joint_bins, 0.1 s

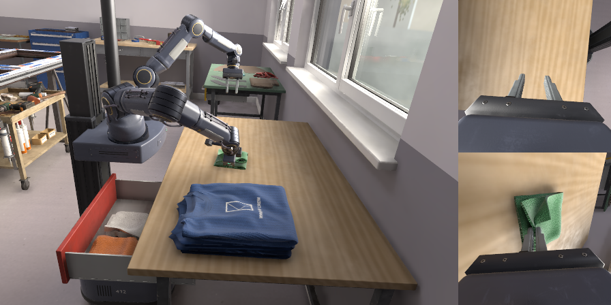R joints 45 63 45 99 -28 34 -169, 485 -122 835, 8 68 -73, 9 72 69, 4. L joints 2 38 -46 71 30 84 -137, 486 396 1012, -1 -42 -91, -100 2 0, 40. Torso joints 541. Base. Camera 424 -1348 1421, 4 91 -41, 100 -1 7

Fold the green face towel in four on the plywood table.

130 128 130 129 123 128 131 65 128 128 128 128 128 128 128 93 129 128 128 128
